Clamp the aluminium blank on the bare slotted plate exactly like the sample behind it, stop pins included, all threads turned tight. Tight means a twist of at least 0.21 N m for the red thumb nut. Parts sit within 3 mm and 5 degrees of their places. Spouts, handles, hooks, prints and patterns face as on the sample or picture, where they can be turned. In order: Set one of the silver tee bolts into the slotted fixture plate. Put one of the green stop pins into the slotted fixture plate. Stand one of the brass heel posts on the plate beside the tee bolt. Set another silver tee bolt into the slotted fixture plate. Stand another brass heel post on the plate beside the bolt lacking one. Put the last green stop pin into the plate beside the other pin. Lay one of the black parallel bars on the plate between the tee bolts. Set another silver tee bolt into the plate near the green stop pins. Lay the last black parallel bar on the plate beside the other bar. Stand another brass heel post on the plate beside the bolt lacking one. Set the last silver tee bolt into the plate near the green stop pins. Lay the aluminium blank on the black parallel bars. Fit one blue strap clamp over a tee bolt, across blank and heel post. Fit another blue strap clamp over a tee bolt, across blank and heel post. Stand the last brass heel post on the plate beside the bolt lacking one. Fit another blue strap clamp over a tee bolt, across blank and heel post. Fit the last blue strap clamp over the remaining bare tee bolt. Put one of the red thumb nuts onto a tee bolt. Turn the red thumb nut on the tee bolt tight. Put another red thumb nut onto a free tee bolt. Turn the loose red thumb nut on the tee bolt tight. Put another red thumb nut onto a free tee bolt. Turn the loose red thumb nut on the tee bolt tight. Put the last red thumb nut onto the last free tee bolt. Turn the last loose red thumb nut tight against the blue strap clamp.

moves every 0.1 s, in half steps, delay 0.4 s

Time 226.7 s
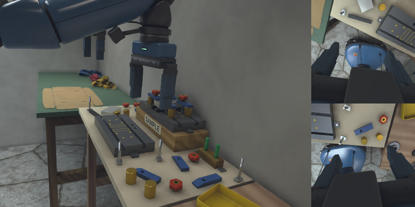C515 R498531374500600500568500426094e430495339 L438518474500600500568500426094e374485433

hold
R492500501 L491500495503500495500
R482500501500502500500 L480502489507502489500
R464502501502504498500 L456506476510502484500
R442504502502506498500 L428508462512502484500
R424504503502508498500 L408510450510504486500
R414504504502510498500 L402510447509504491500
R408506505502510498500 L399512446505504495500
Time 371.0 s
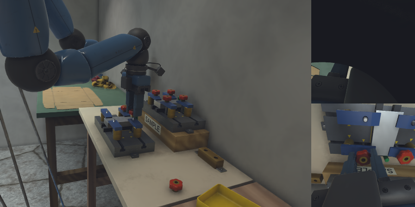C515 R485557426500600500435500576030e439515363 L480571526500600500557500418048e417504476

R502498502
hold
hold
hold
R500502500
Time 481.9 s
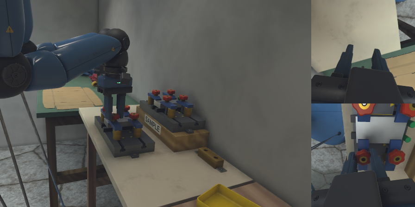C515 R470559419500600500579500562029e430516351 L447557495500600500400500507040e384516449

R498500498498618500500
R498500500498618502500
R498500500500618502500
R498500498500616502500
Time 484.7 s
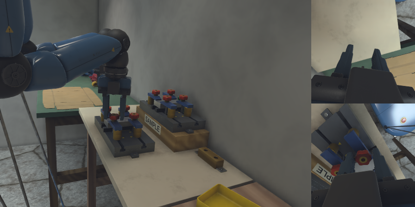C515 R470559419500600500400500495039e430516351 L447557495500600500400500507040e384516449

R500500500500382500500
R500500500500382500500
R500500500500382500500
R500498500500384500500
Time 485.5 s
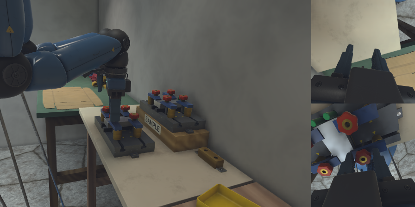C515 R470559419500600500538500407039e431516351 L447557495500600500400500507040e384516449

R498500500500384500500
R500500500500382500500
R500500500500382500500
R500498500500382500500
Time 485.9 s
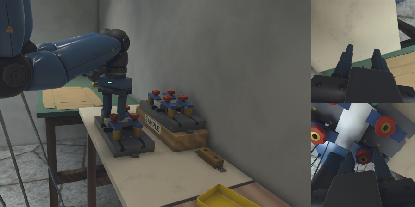C515 R470559419500600500596500472039e431516351 L447557495500600500400500507040e384516449

R500498500500384500500
R500500500500384500500
R500500500500382500500
R500500500500382500500
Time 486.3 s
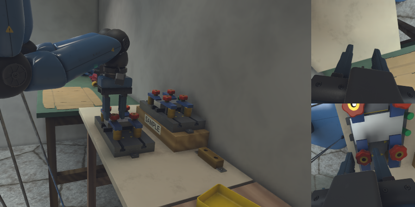C515 R470559419500600500582500557039e430516351 L447556495500600500400500507040e384516449

R500500500500382500500
R500500500500382500500
R500498500500390500460
R500498500500432500500
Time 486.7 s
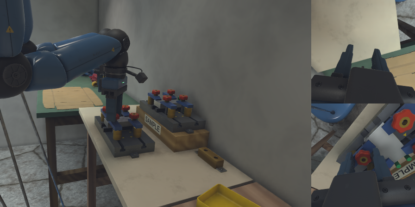C515 R470559419500600500506500600039e431516351 L447556495500600500400500507040e384516449

R500500500500484500500
R500500498500546500500
R500500498500594500500
R500500500500614500500
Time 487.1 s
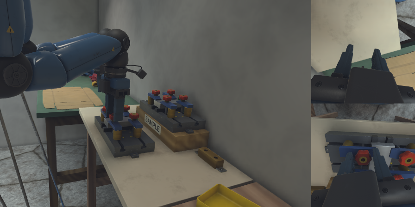C515 R470559419500600500431500572039e431516351 L447557495500600500400500507040e384516449

R500500500500616500500
R500500500500616500500
R500500500500618500500
R500500500500618500500
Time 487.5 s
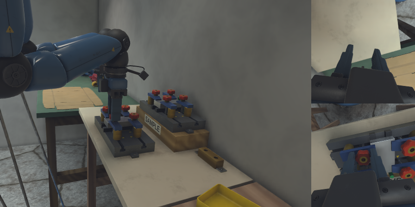C515 R470559419500600500468500595030e431516351 L447557495500600500400500507040e384516449

R500500498498618500500
R500500498498618500500
R498500500500618500500
R498500500500618500500
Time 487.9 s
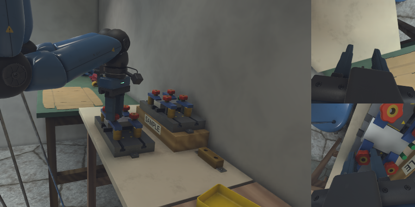C515 R470559419500600500544500590030e431516351 L447557495500600500400500507040e384516449

R498500498500616502500
R498500498500616502500
R498500498498618502500
R498500500498618502500
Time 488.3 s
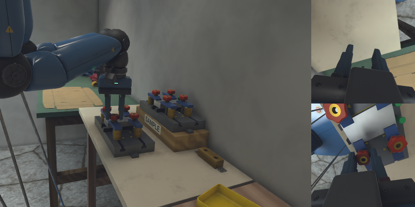C515 R470559419501600500600499510030e430516351 L447557495500600500400500507040e384516449

R500500500500618502500
R500500500500618500500
R498500500500616500500
R498500500500616500500
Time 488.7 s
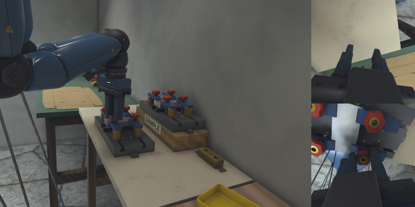C515 R470559419500600500570500429030e430516351 L447557495500600500400500507040e384516449

R500500498500618500500
R500500498500618502500
R498500498500618502500
R498500500500618500500
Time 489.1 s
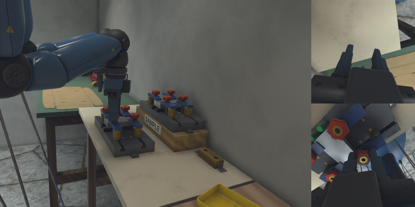C515 R470559419500600500488500401030e431516351 L447557495500600500400500507040e384516449

R498500500498618500500
R498500500500618502500
R498500500500608502510
R498500498500568502500
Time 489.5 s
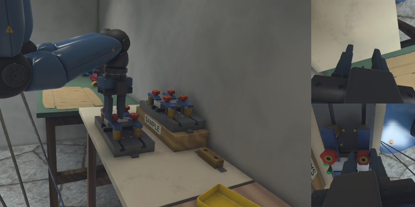C515 R471559419500600501415500448030e430516351 L447557495500600500400500507040e384516449

R498500498500518502500
R498500500500456500500
R500500500498406500500
R500500500498386500500
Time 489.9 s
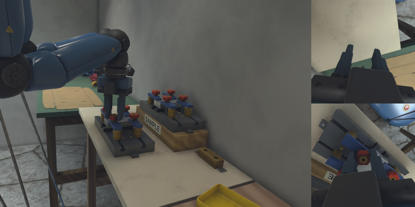C515 R471559419500600500402500521030e430516351 L447557495500600500400500507040e384516449

R500498502500382500500
R500498500500382502500
R500500500500382502500
R500500500502382500500
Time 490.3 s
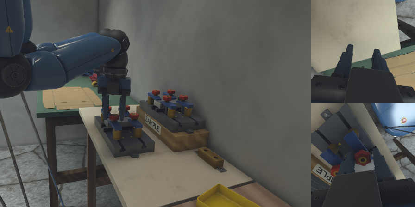C515 R470559419500600500401500484040e430516351 L447556495500600500400500507040e384516449

R500500500502384500500
R500500500500384500500
R500500500500382500500
R500498500500382500500
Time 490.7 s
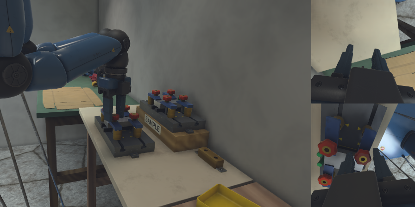C515 R470559419499600500442499419040e431516351 L447557495500600500400500507040e384516449

R500498500500382500500
R500500500500384500500
R500500500500392500460
R500500500500430500500
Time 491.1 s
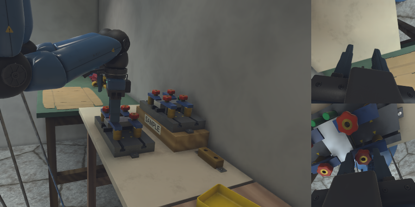C515 R470559419500600500538500407040e430516351 L447557495500600500400500507040e384516449

R500500500500472500500
R500500500500480500500
R500498500500474500500
R500494500500482500500
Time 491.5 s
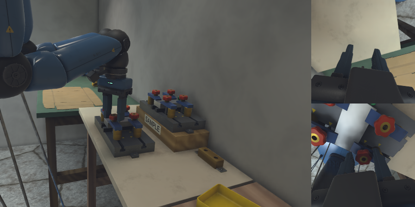C515 R470559419499600500593501464040e431516351 L447556495500600500400500507040e384516449

R500492500
R500492500
hold
hold
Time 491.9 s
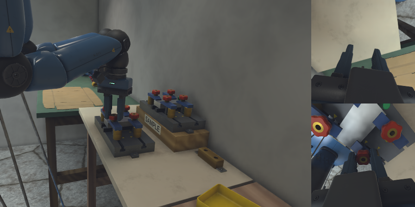C515 R470559419499600500598501481030e431516351 L447557495500600500400500507040e384516449

R500492500500550498500
R500492500500600498500
R500492500500616498500
R500492500500618498500
R500492500500618498500
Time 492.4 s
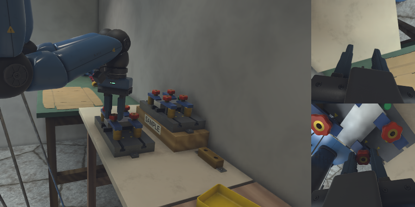C515 R470559419499600500598501482030e431516351 L447557495500600500400500507040e384516449

R500494500500618498500
R500494500500618500500
R500494498500616500500
R498494498500616500500
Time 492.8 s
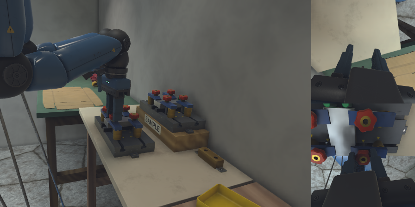C515 R470559419499600500554500416030e431516351 L447557495500600500400500507040e384516449

R498494500500618500500
R498494500498618500500
R498494500498618500500
R498494498500618500500
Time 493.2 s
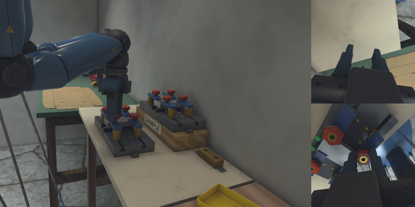C515 R470559419500600500468500405030e431516351 L447557495500600500400500507040e384516449

R498494498500610500500
R498494500500582500500
R498494500500550500510
R498492500500524502500
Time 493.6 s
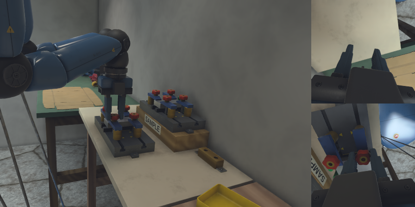C515 R470559419500600500410500456030e431516351 L447557495500600500400500507040e384516449

R498492500500500502500
R498494500500454500500
R498494498500408500500
R500500498498388500500
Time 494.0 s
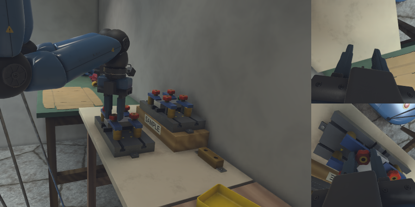C515 R470559419500600500403500525030e430516351 L447557495500600500400500507040e384516449

R500502500500386500500
R500502500500386500500
R500500498500384500500
R500500498500384500500
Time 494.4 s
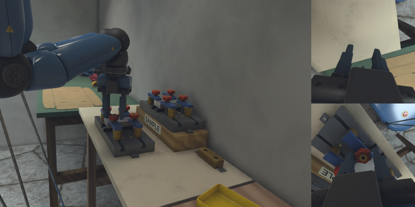C515 R470558419500600500400500496040e430516351 L447556495500600500400500507040e384516449

R500500500500386500500
R500500500500386500500
R500500500500384500500
R500500500500384500500
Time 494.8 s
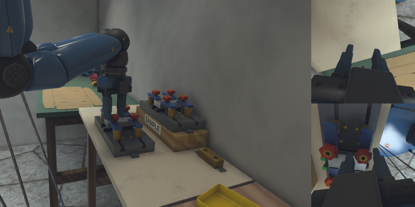C515 R470559419500600500439500421040e430516351 L447557495500600500400500507040e384516449

R500500500500386500500
R500500500500386500500
R500500500500384500500
R500500500500384500500
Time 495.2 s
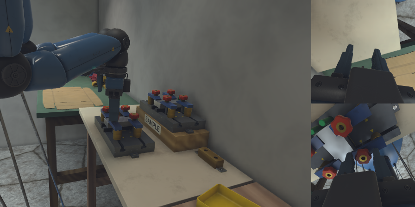C515 R470559419500600501522501403040e430516351 L447557495500600500400500507040e384516449

R500500500500386500500
R500500500500386500500
R500500500500386498500
R500500500500384498500
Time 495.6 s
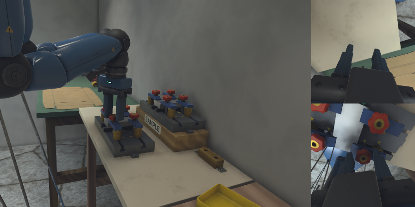C515 R470559419500600500589501455040e431516351 L447557495500600500400500507040e384516449

R498500500500384500500
R500500500500386500500
R500500500500386500500
R500500498500384500500
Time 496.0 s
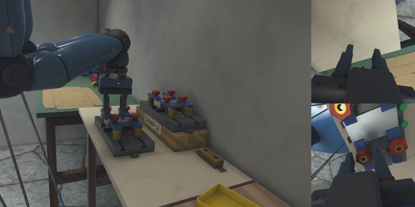C515 R470559419500600500592500540040e431516351 L447557495500600500400500507040e384516449

R500500500500384500500
R500500500500386500500
R500500500500394500460
R500500500500432500500
